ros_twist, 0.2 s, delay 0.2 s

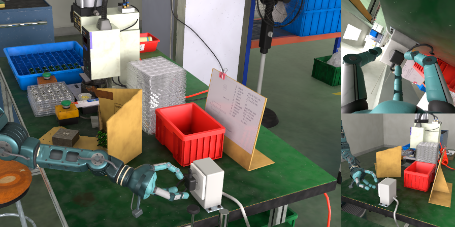R 686 -320 81, 94 -7 -35, 7 100 0, 52, tips 0 -50 153, 22 13 153, -23 13 153. Camera 142 -1334 885, 40 80 -44, 90 -44 3

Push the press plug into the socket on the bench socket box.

twist: {linear: {x: 0.000, y: 0.000, z: 0.000}, angular: {x: 0.00, y: 0.00, z: 0.00}}
gripper: {position: 0.027}
thumb: {thumb_x: 0.000, thumb_y: 0.203, thumb_z: -0.001}
index: {index_x: -0.015, index_y: -0.008, index_z: 0.028}
middle: {middle_x: 0.007, middle_y: -0.005, middle_z: 0.029}
